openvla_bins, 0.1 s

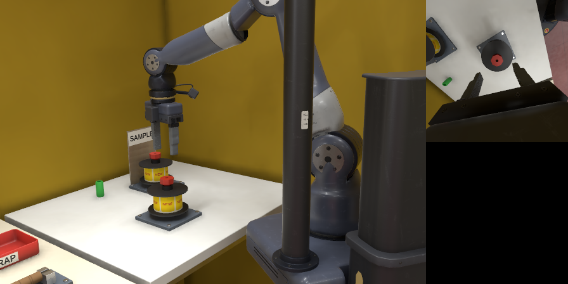R -125 14 1192, 3 97 24, 63 17 -76, 69. Camera 491, -3 -97 -24

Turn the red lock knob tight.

done
